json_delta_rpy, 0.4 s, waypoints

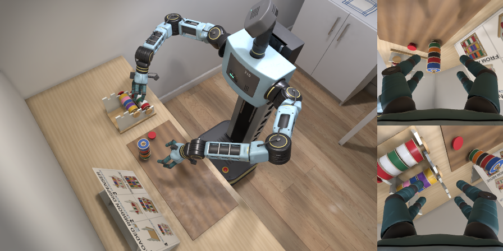R 531 -294 204, 44 23 -87, 31 87 39, 60, tips 19 -38 131, 19 38 131, -19 38 131, -19 -38 131. L 592 65 186, 34 -53 -77, 85 53 1, 72, tips 19 44 131, 19 -44 131, -19 -44 131, -19 44 131. Base. Camera 860 524 1333, -33 -40 -86, -81 59 4

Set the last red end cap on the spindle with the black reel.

{"right": {"position": {"x": -3.6, "y": 39.3, "z": -0.6}, "rotation": {"roll": -11.7, "pitch": -9.0, "yaw": 22.8}, "grip": 0.54, "thumb": {"thumb_x": 0.0, "thumb_y": 0.4, "thumb_z": 0.8}, "index": {"index_x": 0.0, "index_y": 0.4, "index_z": 0.0}, "middle": {"middle_x": 0.0, "middle_y": -0.1, "middle_z": -0.2}, "ring": {"ring_x": 0.0, "ring_y": -0.3, "ring_z": 0.0}}, "left": {"position": {"x": -13.1, "y": 32.9, "z": -4.9}, "rotation": {"roll": 0.1, "pitch": 0.3, "yaw": -0.2}, "thumb": {"thumb_x": 0.0, "thumb_y": -0.2, "thumb_z": 0.0}, "index": {"index_x": 0.0, "index_y": 0.4, "index_z": 0.0}, "middle": {"middle_x": 0.0, "middle_y": -0.2, "middle_z": 0.6}, "ring": {"ring_x": 0.0, "ring_y": 0.1, "ring_z": 0.5}}, "base": {"forward": -0.3, "left": -0.7, "turn_left": 0.0}}
